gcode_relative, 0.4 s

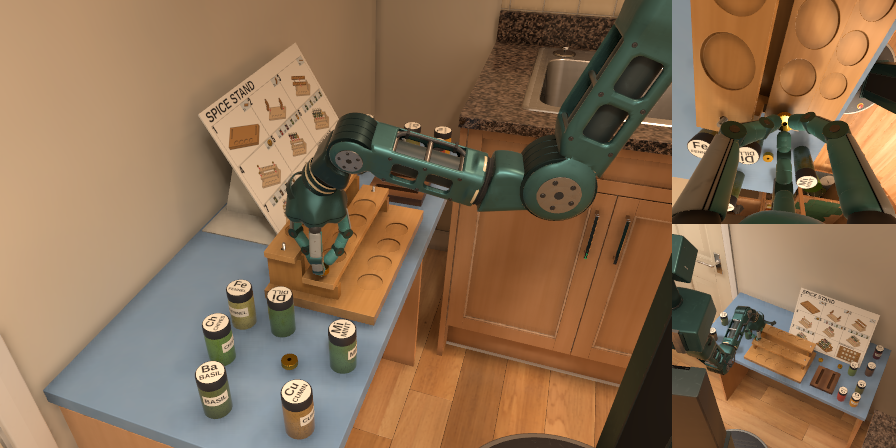R 500 -109 95, 0 -1 -100, -84 54 0, 12, tips 0 -12 153, 12 7 152, -14 8 153. Base. Camera 446 626 680, 3 -82 -57, -100 -2 -3

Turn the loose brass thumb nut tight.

G91 G1 X0.0 Y0.1 Z-3.8 A0.0 B0.0 C-39.6 S12.0
